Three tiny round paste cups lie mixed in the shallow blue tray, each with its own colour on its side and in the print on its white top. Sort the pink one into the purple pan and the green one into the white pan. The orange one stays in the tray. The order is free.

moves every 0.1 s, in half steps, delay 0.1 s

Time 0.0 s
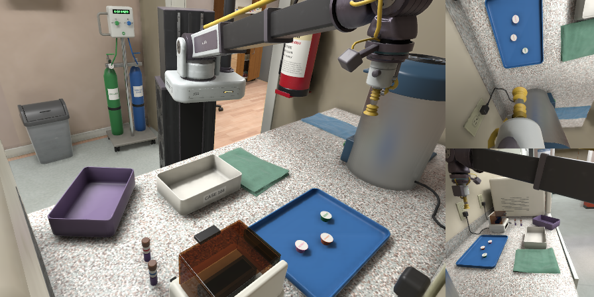C529 R571547371507600500432505574040e557505394

hold
R500510500
R497524501
R493548502499500502500
R490572505500500504500
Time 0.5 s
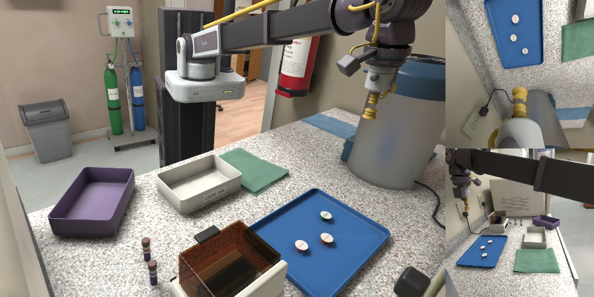C529 R570550371507600500432505574040e557507394

R488592504500500504500
R488602504500500504500
R488606504500500504500
R490606505500500504500
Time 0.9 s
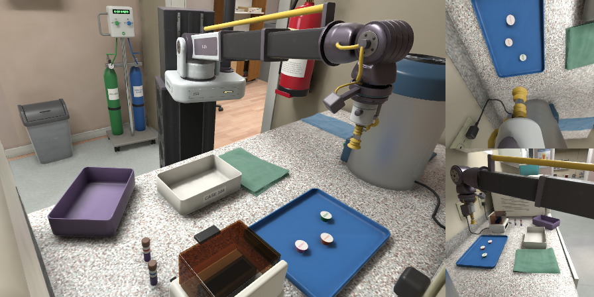C529 R568567372504600500432503574040e556521395

R492606504500500504500
R492606504499500504500
R492602504499500504500
R494596504
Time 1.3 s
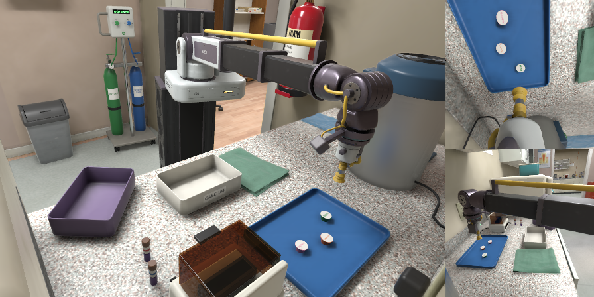C529 R567588373502600500432501574040e556539396

R496578500501500503500
R497556501
R498532499
hold
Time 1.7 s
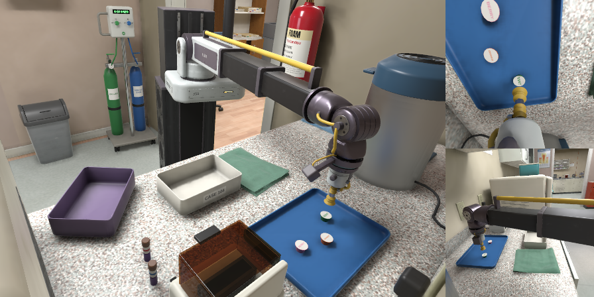C529 R566602373500600500432500574040e556553396

R500504500
hold
hold
hold
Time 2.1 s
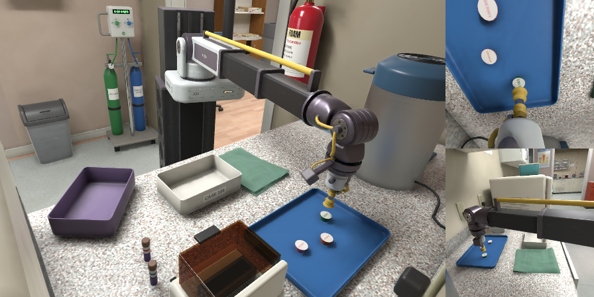C529 R566603373500600500432500574040e556555396

R500506500
R501516498
R501524498
R501528498
R500526500
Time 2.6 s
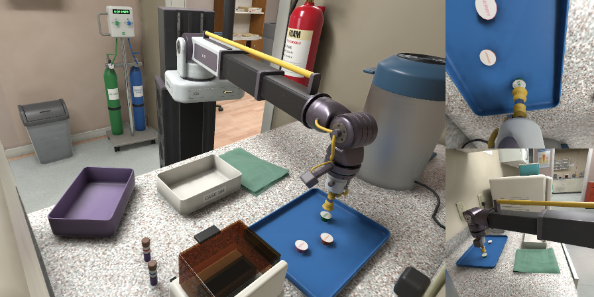C529 R566605373500600500432500574040e556557396

R500524500
R500518500
R500514500
R500508500
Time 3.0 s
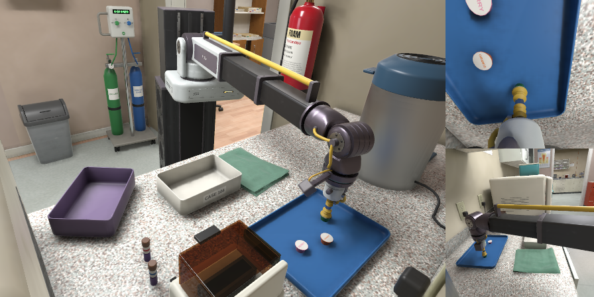C529 R566610373500600500432500574040e556561396

hold
R500502500500500500460
hold
hold
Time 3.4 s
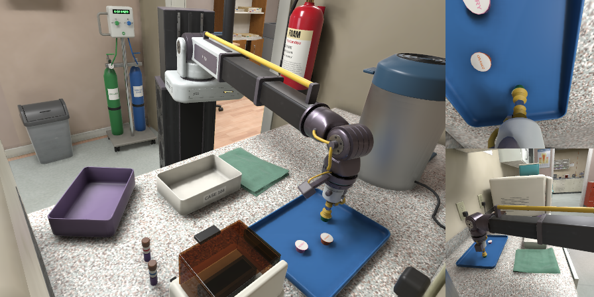C529 R566611373500600500432500574040e556562396

hold
hold
hold
R500500500
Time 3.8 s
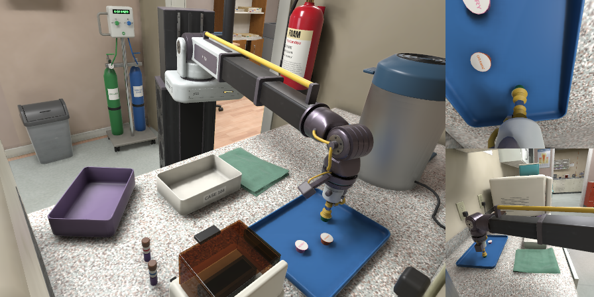C529 R566611373500600500432500574000e556562396

R500494500
R500484500
R500472500
R500462500
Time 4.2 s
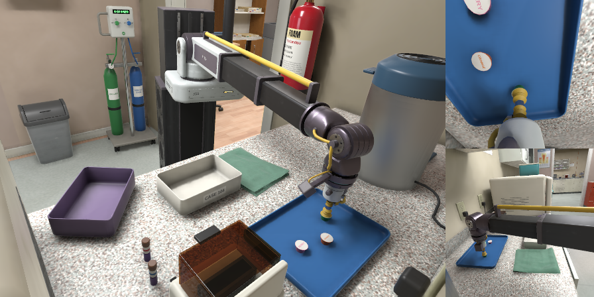C529 R566610373500600500432500574000e556561396

R500456500
R500456500
R500466500
R500476500
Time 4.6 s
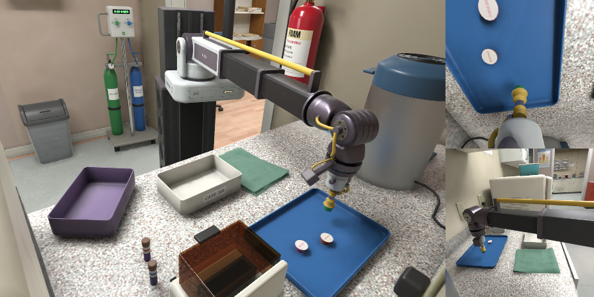C529 R566602373500600500432500574000e556554396

R500486500
hold
hold
hold
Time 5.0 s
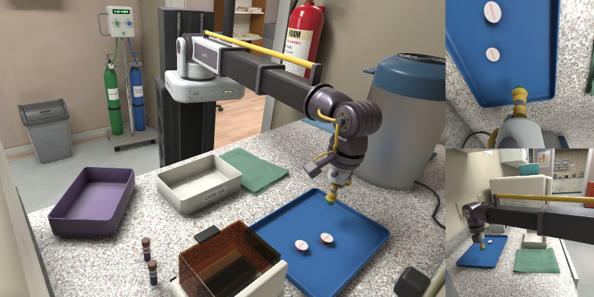C529 R566599373500600500432500574000e556551396

R497488501492500497500
R493474502483500494500
R481456506472500490500
R466448511465500485500
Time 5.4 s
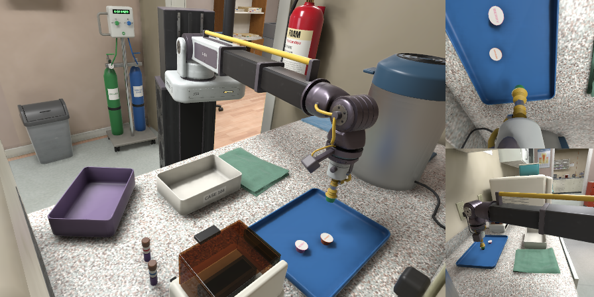C529 R565596373503600494432506573000e555549398

R444448518461500486500
R425458526461500486500
R411472529457500489500
R404480531457500489500
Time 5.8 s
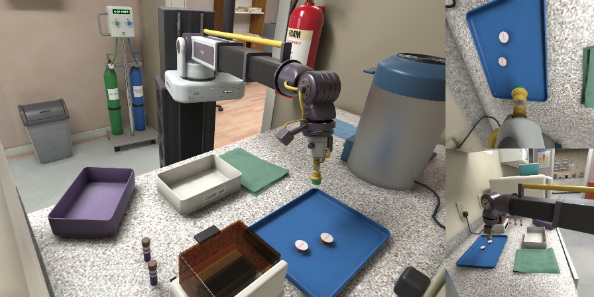C529 R554587377512594469434531569000e542544413

R399486531458502493500
R399492531463502495500
R401496532475502499500
R401500532490502505500
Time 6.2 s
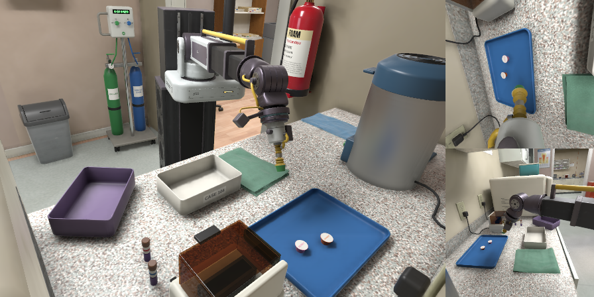C529 R535584383516582445437551558000e522546431

R401504532511504510500
R399506531527502514500
R399510531537502516500
R401516532539502514500
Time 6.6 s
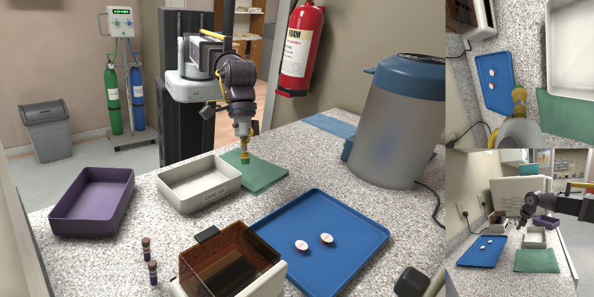C529 R515585389510587452434542563000e508546437

R408530530543502511500
R418546525543500510500
R437564520544500508500
R457578514542500507500
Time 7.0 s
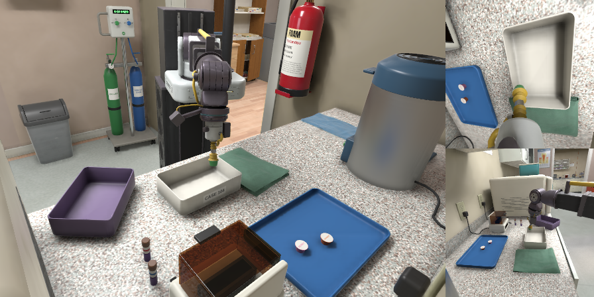C529 R498592395503597477432519571000e496546431

R476580508535500504500
R486570503526500503500
R492554504
R497538501
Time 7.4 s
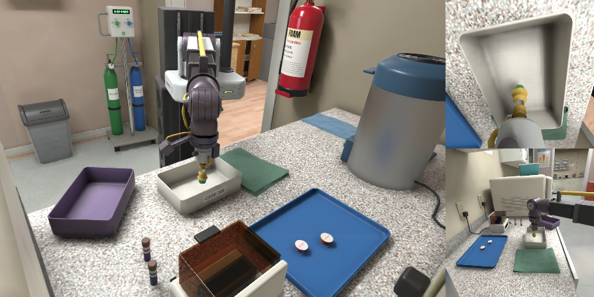C529 R493606396500600499432501573000e492556422

R499526502
R500516500
hold
hold
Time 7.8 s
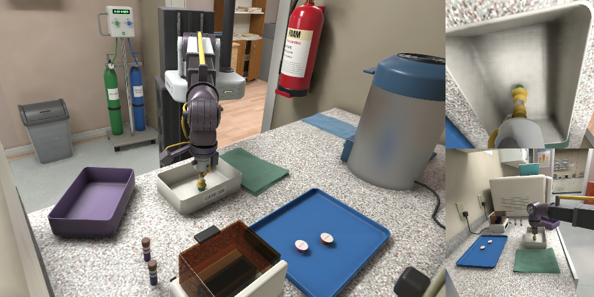C529 R493611396500600500432500573000e491562422

hold
R500502500500500500530
hold
hold
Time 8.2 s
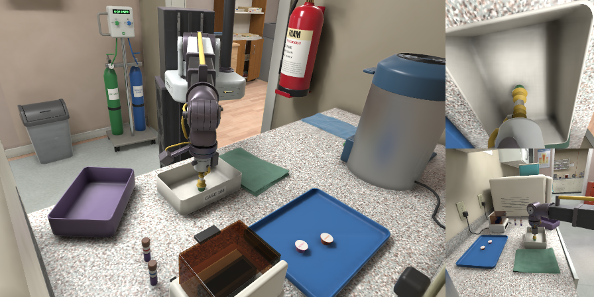C529 R493611396500600500432500573000e491562422

hold
R500500500
hold
R500492500
R500478500
R503458497496500499500
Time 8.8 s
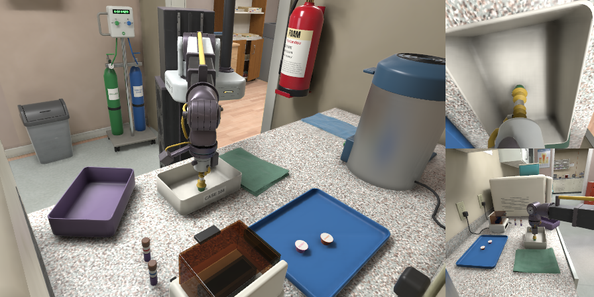C529 R493611396500600500432500573040e491562422

R506438496490500498500
R512426490477500498500
R520422482467500496500
R532428471459500496500
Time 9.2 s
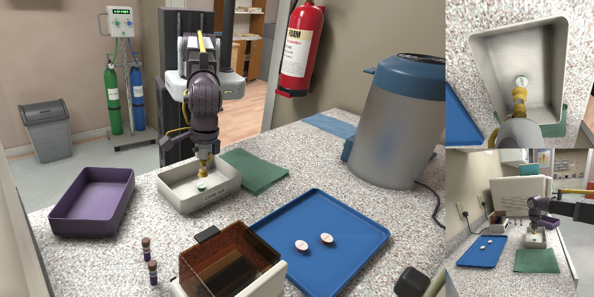C529 R494600395501600493432506573040e492553424

R545442459457500495500
R559462449458500493500
R567476439457500490500
R570486436457500489500
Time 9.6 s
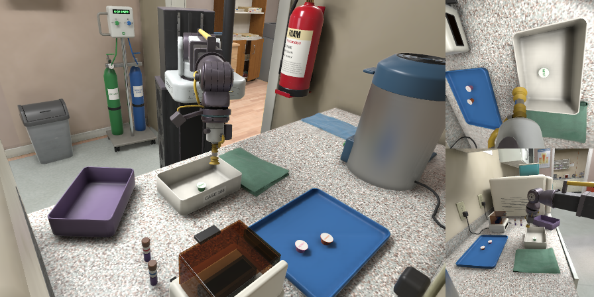C529 R502589388504594467433527569040e497545429

R573490435459498489500
R575494436469498491500
R575498436484498492500
R573504435502498494500
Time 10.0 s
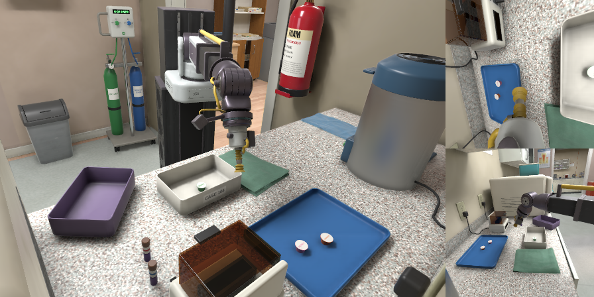C529 R516586376510582444435548559040e507548428

R573510435522498499500
R573516435535500504500
R572522437540500506500
R567530439542500507500
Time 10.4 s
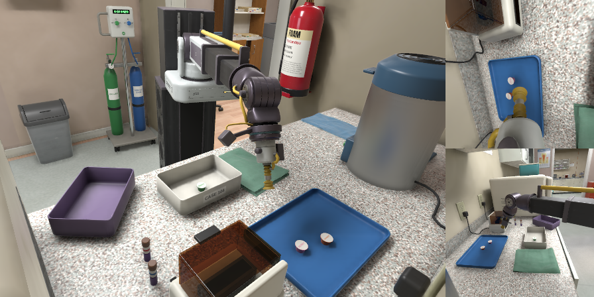C529 R530588364511587452435543562040e519547411

R561540446543498510500
R551546455543500510500
R538550467543500511500
R522546480537500509500
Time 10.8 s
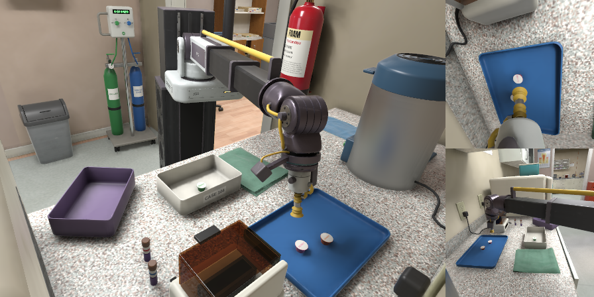C529 R542595353506597478433520571040e532549387

R512538491529500508500
R505524498519500505500
hold
R500504500
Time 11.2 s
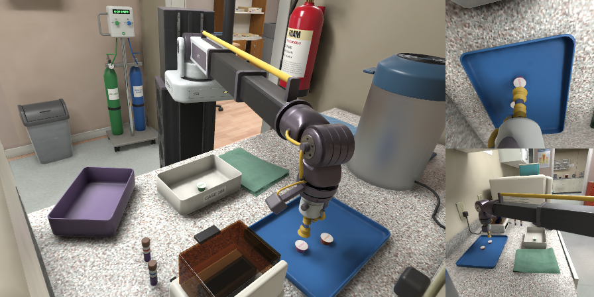C529 R545603350500600499432501574040e538555375

hold
hold
hold
R500506500
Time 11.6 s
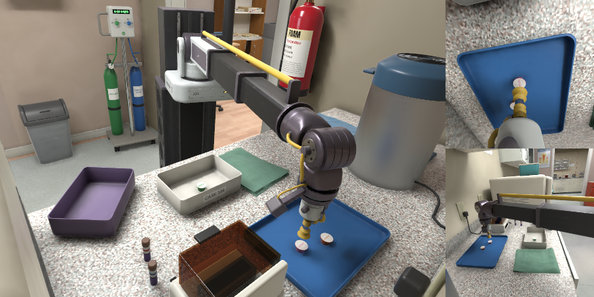C529 R545603350500600500432500574040e538555374

R500514500
R500524500
R502528501
R502528501
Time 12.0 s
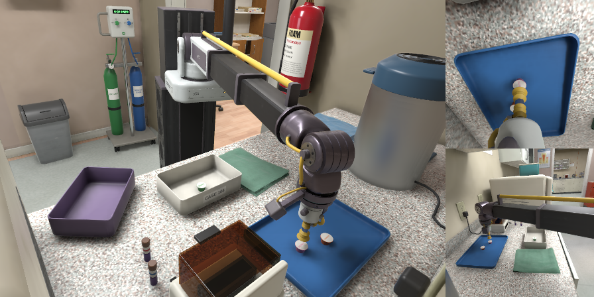C529 R545605350500600500432500574040e538557374

R500522500
R500518500
R500514500
hold
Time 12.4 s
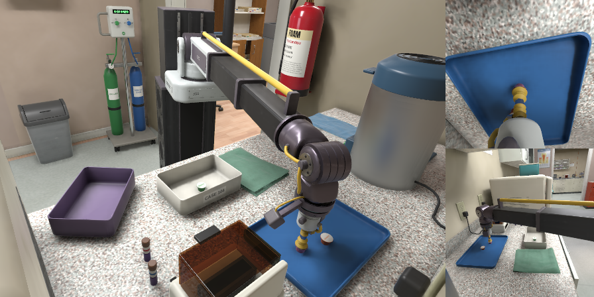C529 R545610350500600500432500574040e538561374

hold
R500502500502500501460
hold
R500502500500500500500
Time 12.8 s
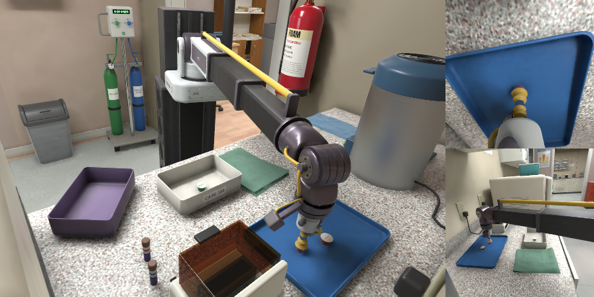C529 R546611350500600500432500574040e538562374

hold
hold
hold
hold
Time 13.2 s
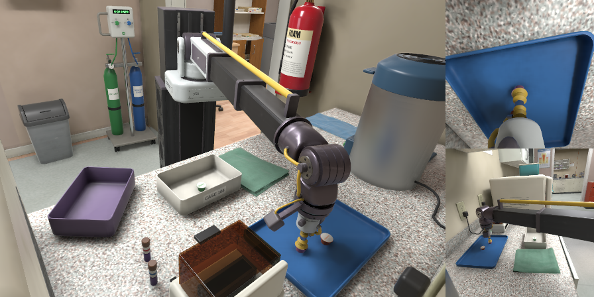C529 R546611350500600500432500574000e538562374

R501494498
R501484498
R500472500
R499462502
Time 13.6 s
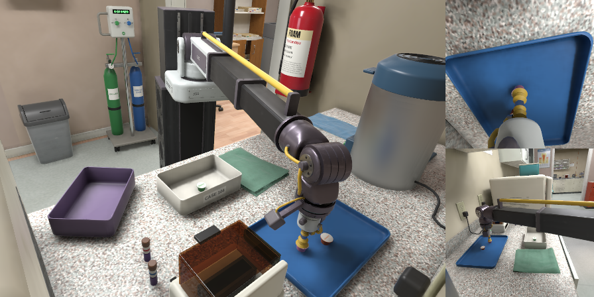C529 R546609350500600500432500574000e538561374

R500456500
R500456500
R500466500
R500474500
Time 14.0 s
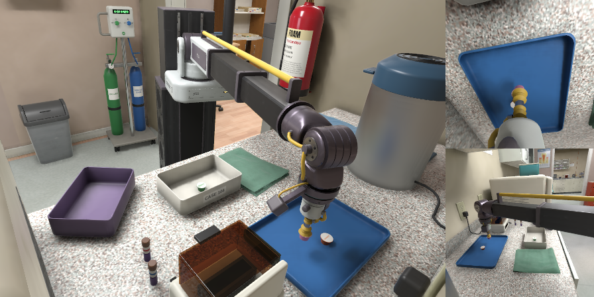C529 R546602350500600500432500574000e538554374

hold
hold
hold
R497484501492500497500
R491466501484500496500
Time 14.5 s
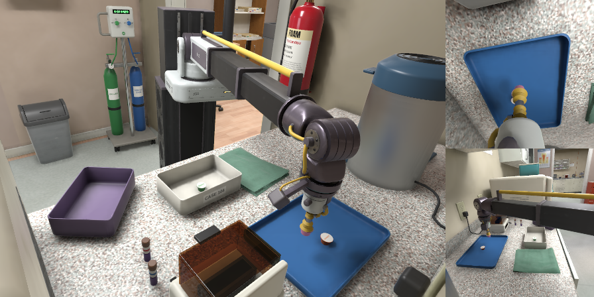C529 R546599350500600500432500574000e538551374

R469446508472500494500
R446442514465500491500
R417448523459500491500
R396464528458500493500
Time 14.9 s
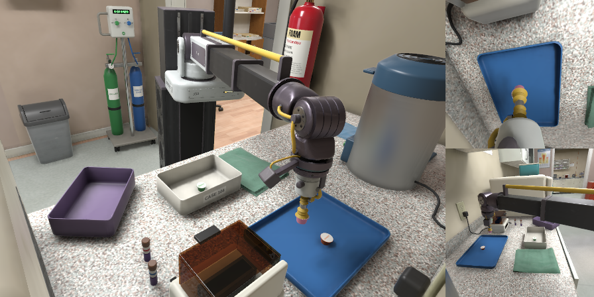C529 R541591351504599484433514572000e532545383

R385480530457500495500
R380486531456502497500
R378490532456502499500
R379494532459502502500
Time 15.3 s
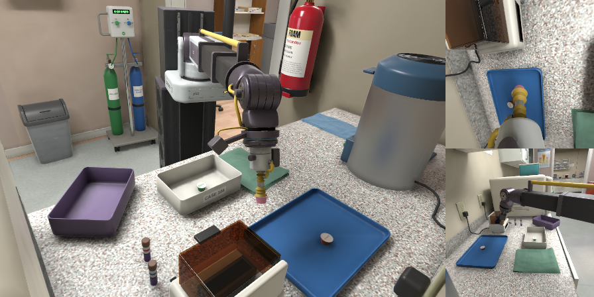C529 R520585357508590458434536565000e511544402

R379496532466502505500
R382498531476504508500
R380500531492504510500
R380502531509504510500
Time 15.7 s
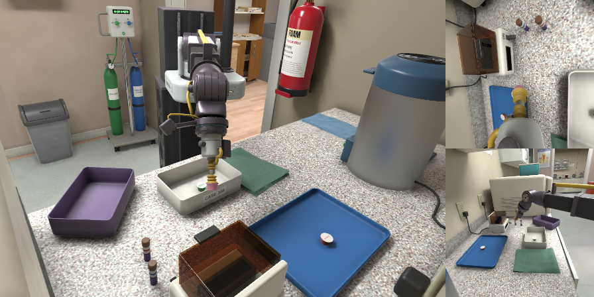C529 R497584363505578438434549556000e492548418

R380502531526504510500
R380504531537502509500
R380506531543502510500
R380508531545502506500
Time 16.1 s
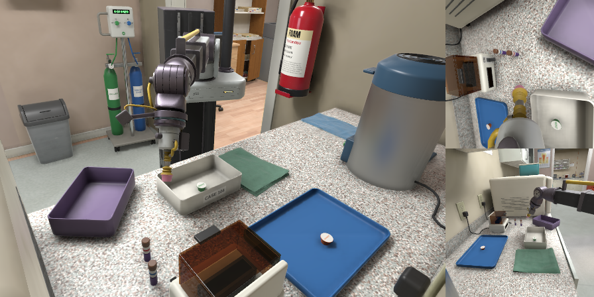C529 R474585369499585448432538563000e475545419

R382512531544502503500
R385522530542502501500
R399544527541500498500
R415568522542500496500
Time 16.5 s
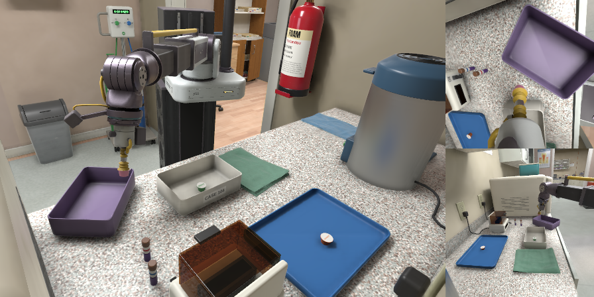C529 R451587375496597474432516571000e456543412

R441586515534500493500
R465594508527500495500
R483578505
R495556502506500500500
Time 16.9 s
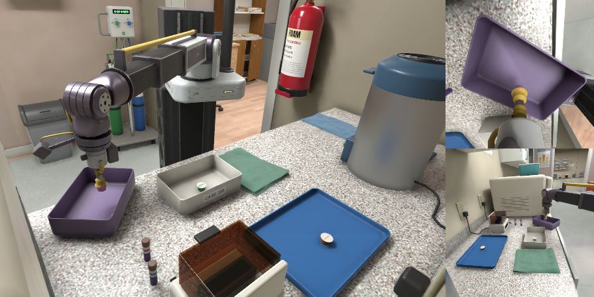C529 R438602378500600497432502574000e443554404

R497534501
R500520500
R501512498
hold
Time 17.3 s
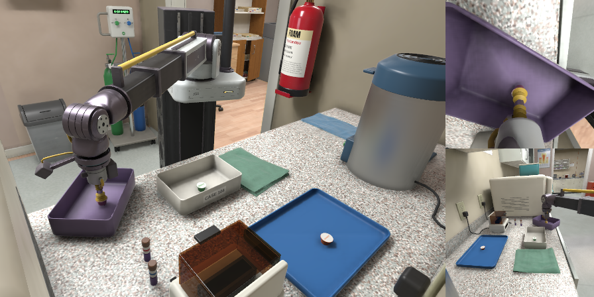C529 R437610379500600500432500574000e442561403

hold
hold
R500502500500500500530
hold
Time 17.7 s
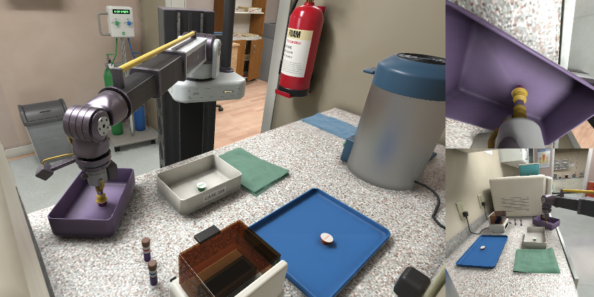C529 R437611379500600500432500574000e442562403

hold
hold
R500498500
R500486500
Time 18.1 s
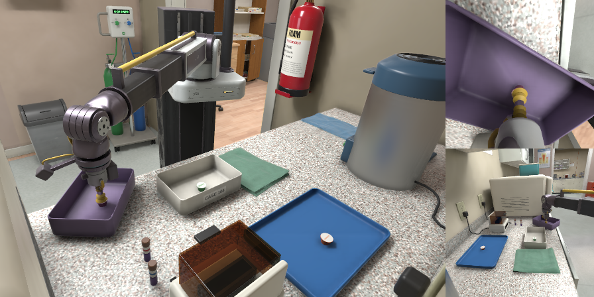C529 R437611379500600500432500574040e442562403

R499468502497500501500
R500442504490500503500
R503422510482500504500
R505416515473500505500
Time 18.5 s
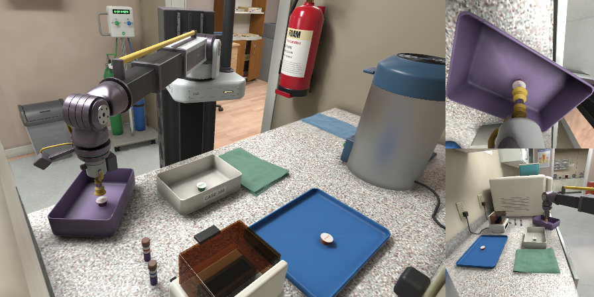C529 R437603379499600496432502573040e443557404

R505420521466500507500
R506432525462500510500
R505442527460500509500
R507452528460500509500
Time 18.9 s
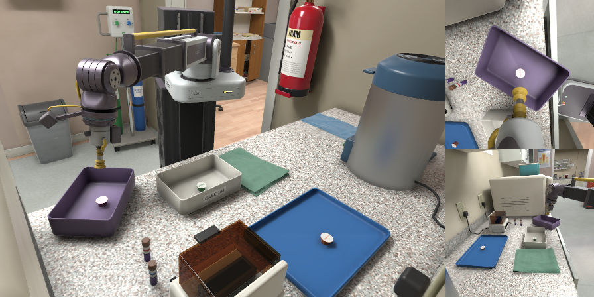C529 R438589383494597475432515572040e446545418

R507460528460500509500
R507468528463500508500
R506476525468500507500
R503484520475500506500
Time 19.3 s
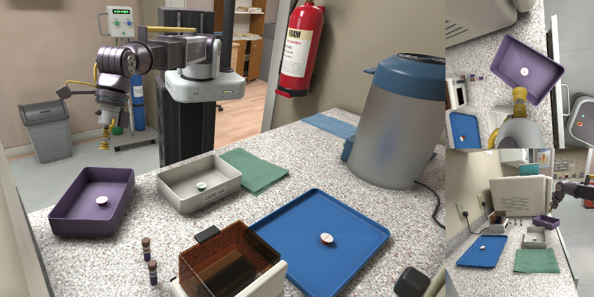C529 R439582389489587451431528566040e450542435

R503490514483500505500
R502496507491500501500
hold
hold
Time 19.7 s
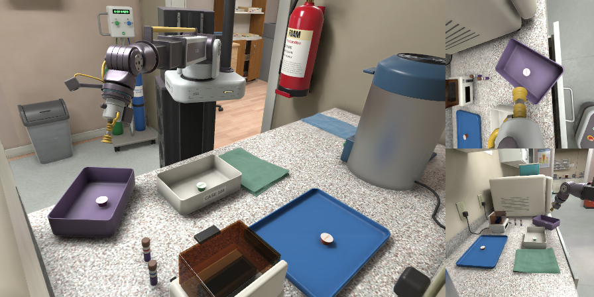C529 R440580391487581443430534563040e451543443

hold
hold
hold
hold
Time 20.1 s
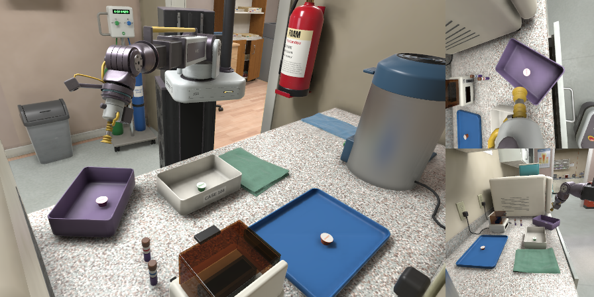C529 R440580391487581442430534563040e451543443

hold
hold
hold
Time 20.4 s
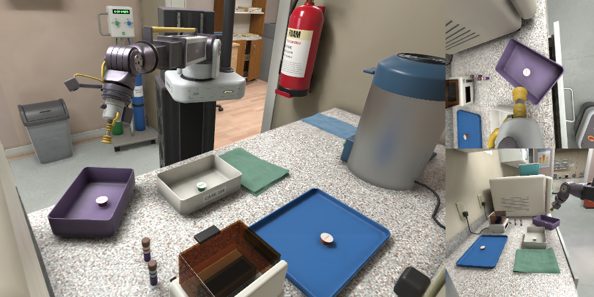C529 R440580391487581443430534563040e451543443

hold
hold
hold
hold
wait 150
done
